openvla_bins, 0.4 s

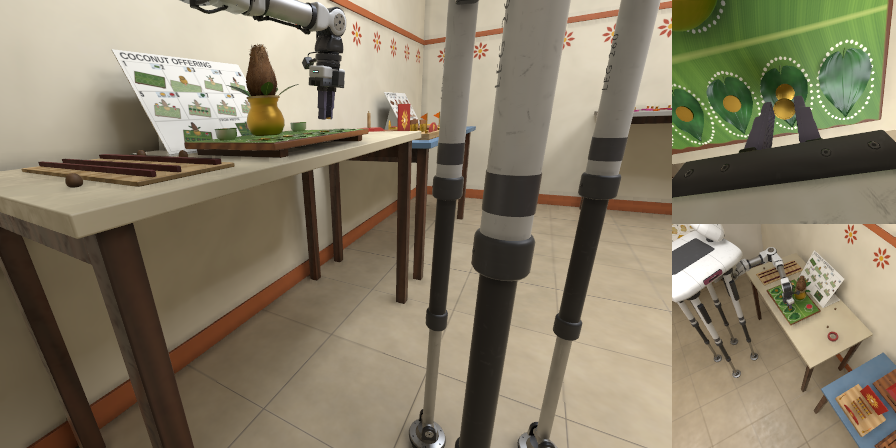R -30 -309 905, -7 92 38, 52 -30 80, 26. Base. Camera 866, -5 -94 -33

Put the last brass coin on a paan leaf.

154 122 179 126 128 128 46 128 128 128
